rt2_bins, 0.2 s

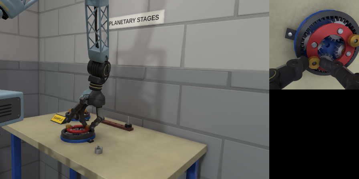R 580 -77 65, 2 18 -98, 7 98 19, 17, tips 0 -21 175, 30 97 176, 0 19 177, -30 94 176. Base. Camera -239 -569 348, 94 31 -11, 32 -95 5

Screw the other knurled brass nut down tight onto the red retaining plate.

0 128 128 129 128 128 128 255 128 110 137 128 128 128 128 155 145 128 128 128 128 128 128
